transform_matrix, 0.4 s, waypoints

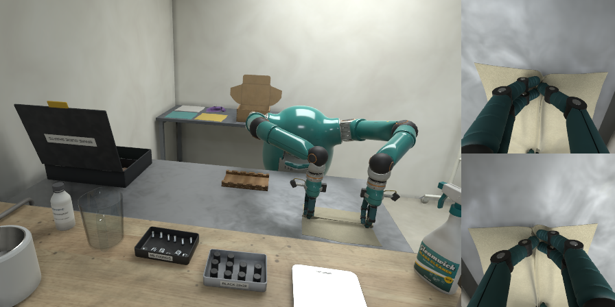R 608 23 18, 0 0 -100, -100 5 0, 0, tips 0 -8 147, 12 5 147, -12 5 148. L 620 229 18, 0 0 -100, 100 -5 0, 0, tips 0 8 146, 12 -5 147, -12 -4 147. Base. Camera 1613 -125 621, -92 -15 -36, -17 98 3
right matrix: -0.050 -0.999 -0.001 0.608 -0.999 0.050 0.002 0.023 -0.002 0.001 -1.000 0.018; gripper: 0.000; thumb: 0.000 -0.008 0.147; index: 0.012 0.005 0.147; middle: -0.012 0.005 0.148
left matrix: 0.046 0.999 0.002 0.620 0.999 -0.046 -0.004 0.229 -0.004 0.002 -1.000 0.018; gripper: 0.000; thumb: 0.000 0.008 0.146; index: 0.012 -0.005 0.147; middle: -0.012 -0.004 0.147
base: 0.000 0.000 0.000

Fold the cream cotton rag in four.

right matrix: -0.051 -0.999 -0.004 0.608 -0.999 0.051 0.000 0.022 0.000 0.004 -1.000 0.016; gripper: 0.023; thumb: 0.000 -0.025 0.145; index: 0.012 0.024 0.146; middle: -0.012 0.024 0.147
left matrix: 0.045 0.999 0.000 0.620 0.999 -0.045 -0.003 0.229 -0.003 0.000 -1.000 0.016; gripper: 0.023; thumb: 0.000 0.025 0.145; index: 0.012 -0.024 0.147; middle: -0.012 -0.023 0.146
